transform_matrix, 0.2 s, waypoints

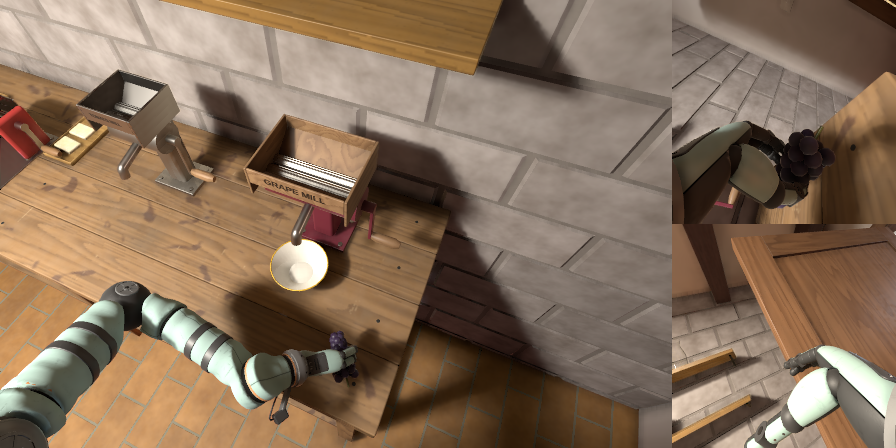R 313 -88 631, 23 97 -5, 89 -19 42, 81, tips 13 -10 103, 18 89 104, 3 90 105. L 495 264 78, 40 27 -88, -91 25 -34, 34, tips 13 -17 104, 18 -65 105, 3 -63 105. Camera 420 69 908, 20 51 -84, 92 -39 -2
right matrix: -0.395 0.888 0.235 0.313 0.140 -0.194 0.971 -0.088 0.908 0.417 -0.048 0.631; gripper: 0.081; thumb: 0.013 -0.010 0.103; index: 0.018 0.089 0.104; middle: 0.003 0.090 0.105
left matrix: -0.130 -0.908 0.398 0.495 -0.931 0.250 0.265 0.264 -0.340 -0.336 -0.878 0.078; gripper: 0.034; thumb: 0.013 -0.017 0.104; index: 0.018 -0.065 0.105; middle: 0.003 -0.063 0.105

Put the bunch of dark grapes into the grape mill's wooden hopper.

right matrix: -0.396 0.888 0.235 0.313 0.140 -0.194 0.971 -0.088 0.907 0.418 -0.047 0.631
left matrix: -0.130 -0.908 0.399 0.495 -0.931 0.250 0.265 0.264 -0.340 -0.337 -0.878 0.083; gripper: 0.019; thumb: 0.014 -0.027 0.102; index: 0.017 -0.060 0.104; middle: 0.003 -0.059 0.104
